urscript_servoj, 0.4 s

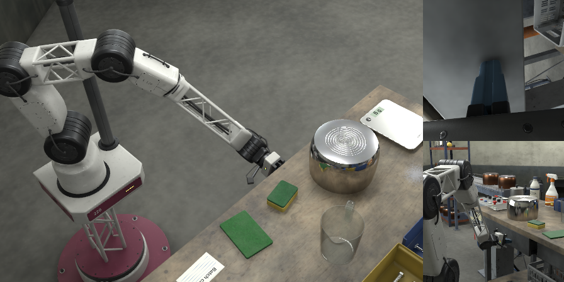R joints -47 -16 93 64 -118 54 55, 666 491 779, 97 0 -22, -22 0 -97, 0. Camera 1439 -471 2256, -54 44 -72, 68 73 -7
servoj([-0.8148, -0.2851, 1.6263, 1.1219, -2.0643, 0.9351, 0.9665])
rq_move(255)

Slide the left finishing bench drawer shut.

servoj([-0.7745, -0.1728, 1.5203, 1.1354, -2.1230, 0.9329, 1.0068])
